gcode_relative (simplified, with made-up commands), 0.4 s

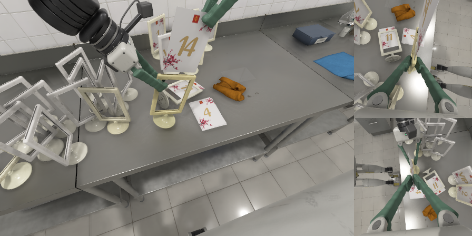R 540 -204 370, 0 58 -81, 100 0 0, 1. L 540 -81 216, 0 -55 -84, -100 0 0, 9. Camera 204 -23 515, 56 -18 -81, -31 -95 0

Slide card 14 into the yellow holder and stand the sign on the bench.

T1 G91 G1 X-0.5 Y4.6 Z-7.3 A0.5 B-0.2 C0.0 S0.0
T2 G91 G1 X0.0 Y0.1 Z0.0 A0.0 B0.0 C0.0 S0.0
